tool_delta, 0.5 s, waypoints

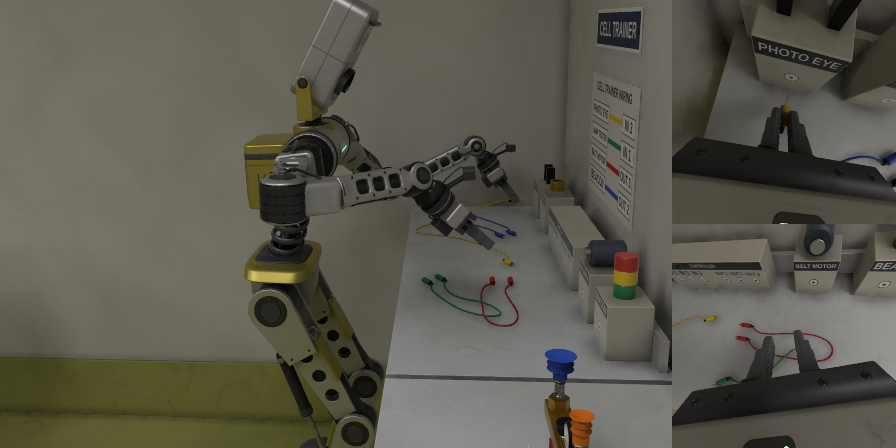R 285 445 1398, 71 69 15, 21 0 -98, 28. L 529 545 2128, 58 81 -8, -14 0 -99, 12. Base. Camera 600, -1 27 96, 100 5 0

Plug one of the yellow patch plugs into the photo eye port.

R500500500500502501500 L515501511500500500488 B500500500
